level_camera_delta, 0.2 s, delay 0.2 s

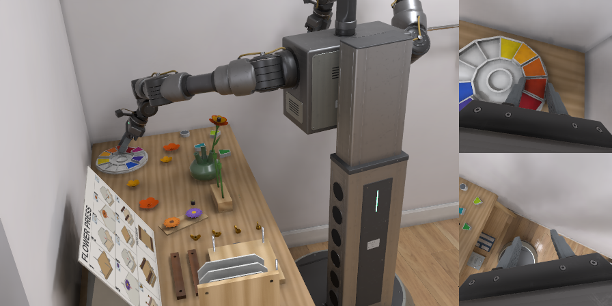R 287 598 2008, -22 92 32, 66 -10 75, 59. L -493 931 1841, -60 80 -8, -17 -4 98, 42. Base. Camera 962, -3 47 88, 100 6 0

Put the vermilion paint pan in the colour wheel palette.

R500500500500500500500 L500502501496500499491
